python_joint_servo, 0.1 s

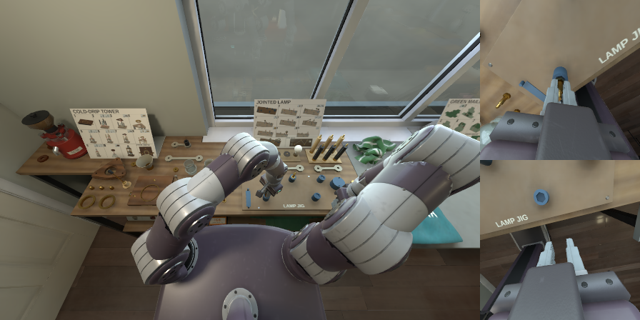R joints 50 6 43 107 0 24 -47, 253 -421 150, 0 0 -100, -5 -100 0, 26. L joints -49 42 25 83 -1 31 -3, 341 -138 83, 0 2 -100, -81 -59 -1, 11. Torso joints 780. Base. Head 0 54. Camera 14 -3 816, 58 0 -81, 0 -100 0
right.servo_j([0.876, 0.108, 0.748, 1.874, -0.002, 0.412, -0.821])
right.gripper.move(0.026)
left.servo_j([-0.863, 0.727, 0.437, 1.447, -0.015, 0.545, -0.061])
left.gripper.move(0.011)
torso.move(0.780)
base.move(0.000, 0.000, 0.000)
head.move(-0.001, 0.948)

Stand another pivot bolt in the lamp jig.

left.servo_j([-0.861, 0.735, 0.442, 1.444, -0.004, 0.529, -0.073])
left.gripper.move(0.000)
